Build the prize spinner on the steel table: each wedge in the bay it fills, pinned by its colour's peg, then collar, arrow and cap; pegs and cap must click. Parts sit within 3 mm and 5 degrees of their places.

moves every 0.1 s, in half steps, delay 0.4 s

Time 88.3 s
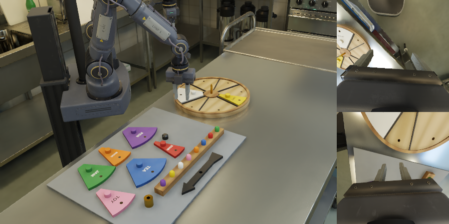C531 R506679570500600500596500472036e450564567 L498646686500600500482500598110e428561711

R459502394500510500500
R461506395
R465514408497506501500
R471522423
R479530446500504500500
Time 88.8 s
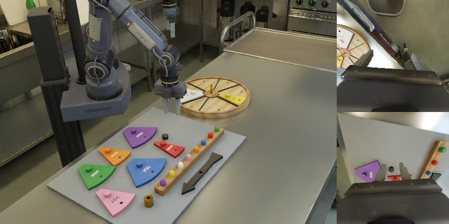C531 R496679543500600501593500462036e444564563 L498646686500600500482500598110e428561711

R486532466
R491528485
R495518496
hold
hold
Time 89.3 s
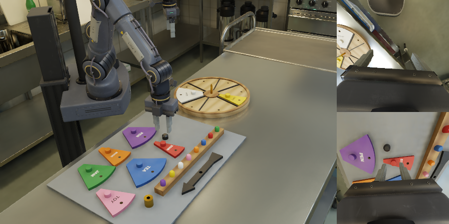C531 R489684523500600500591500459036e450568558 L498646686500600500482500598110e428561711

hold
hold
hold
R499498502
hold
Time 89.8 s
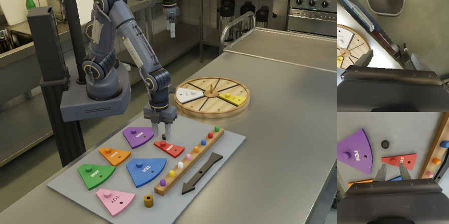C531 R489688522500600500591500459036e452569557 L498646686500600500482500598110e428561711

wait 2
R498510504
R498522504
R499528502
R497526501
R497524501
R497520501
R497512501
hold
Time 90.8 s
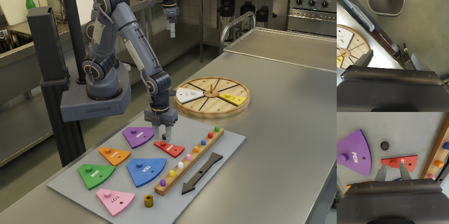C531 R489692522500600500591500459036e455571555 L498646686500600500482500598110e428561711

hold
R497498501500500500464
hold
hold
hold
